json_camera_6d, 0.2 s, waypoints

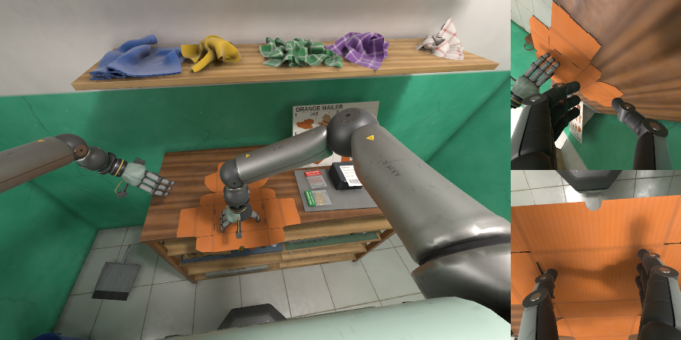R -58 201 724, -2 58 81, -99 10 -9, 123, tips 0 -70 147, 23 70 148, 0 70 148, -23 71 148. L -345 56 721, 69 39 60, -52 -30 80, 48, tips 0 34 145, 23 -32 147, 0 -32 147, -23 -32 147. Base. Head -7 48. Camera 1506, 0 -67 -75
{"right": {"position": [-0.058, 0.201, 0.724], "rotation": [0.137, 0.806, -0.576, -0.990, 0.102, -0.094], "gripper": 0.123, "thumb": [0.000, -0.070, 0.147], "index": [0.023, 0.070, 0.148], "middle": [0.000, 0.070, 0.148], "ring": [-0.023, 0.071, 0.148]}, "left": {"position": [-0.345, 0.056, 0.721], "rotation": [-0.496, 0.868, 0.006, -0.522, -0.304, 0.797], "gripper": 0.048, "thumb": [0.000, 0.034, 0.145], "index": [0.023, -0.032, 0.147], "middle": [0.000, -0.032, 0.147], "ring": [-0.023, -0.032, 0.147]}, "base": [0.000, 0.000, 0.000], "head": [-0.118, 0.837]}

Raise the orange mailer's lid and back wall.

{"right": {"position": [-0.053, 0.221, 0.698], "rotation": [0.145, 0.918, -0.370, -0.987, 0.111, -0.113], "gripper": 0.126, "thumb": [0.000, -0.075, 0.146], "index": [0.023, 0.073, 0.147], "middle": [0.000, 0.073, 0.147], "ring": [-0.023, 0.073, 0.147]}, "left": {"position": [-0.329, 0.051, 0.734], "rotation": [-0.229, 0.971, -0.074, -0.557, -0.068, 0.827], "gripper": 0.048, "thumb": [0.000, 0.034, 0.145], "index": [0.023, -0.032, 0.147], "middle": [0.000, -0.032, 0.147], "ring": [-0.023, -0.032, 0.147]}, "base": [0.000, 0.000, 0.000], "head": [-0.117, 0.837]}
